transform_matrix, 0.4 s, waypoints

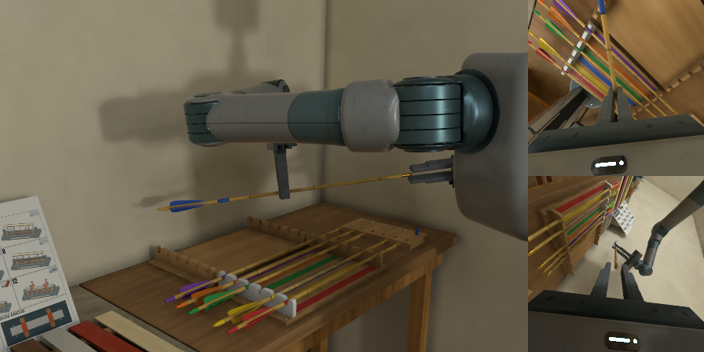R 535 -117 251, 24 97 -10, -32 17 93, 25. L 621 226 209, -17 -5 -98, 95 -26 -16, 7. Base. Camera -620 803 581, 90 -38 -23, -39 -92 0
right matrix: -0.915 -0.322 0.243 0.535 0.195 0.175 0.965 -0.117 -0.353 0.931 -0.097 0.251; gripper: 0.025
left matrix: 0.246 0.953 -0.175 0.621 0.965 -0.258 -0.050 0.226 -0.093 -0.156 -0.983 0.209; gripper: 0.007
base: 0.000 0.000 0.000

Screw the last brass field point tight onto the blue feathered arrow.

right matrix: -0.914 -0.322 0.245 0.541 0.197 0.176 0.965 -0.097 -0.354 0.930 -0.097 0.250; gripper: 0.000
left matrix: 0.246 0.953 -0.175 0.621 0.965 -0.259 -0.052 0.226 -0.095 -0.156 -0.983 0.209; gripper: 0.000
base: 0.000 0.001 0.000
